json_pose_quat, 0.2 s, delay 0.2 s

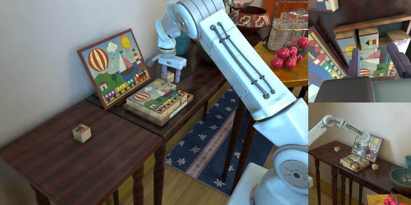R 602 -281 84, 0 0 -100, -100 -2 0, 48. Base. Camera 104 513 595, 47 -68 -57, -82 -58 1
{"arm": {"position": [0.602, -0.281, 0.084], "rotation": [0.000, -0.713, 0.701, 0.003], "gripper": 0.048}, "base": [0.000, 0.000, 0.000]}

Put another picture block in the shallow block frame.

{"arm": {"position": [0.606, -0.298, 0.091], "rotation": [0.003, -0.879, 0.477, 0.003]}}
